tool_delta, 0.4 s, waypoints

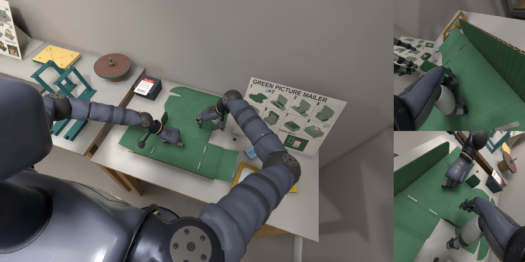R 102 758 485, 25 97 -2, -92 24 31, 92, tips 15 -6 124, 21 99 125, 4 103 125, -12 103 122, -28 103 103. L -77 885 455, 12 99 12, -95 8 29, 22, tips 17 -21 105, 17 -73 108, 6 -44 74, -10 -40 66, -21 -39 60. Base. Camera 885, 4 85 52, 100 -4 0

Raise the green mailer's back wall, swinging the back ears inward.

R501506524499501500458t500523501i500477500m500479500r500479500l501484506 L513503520504502500506t508506507i500500500m500500500r500500500l500500500
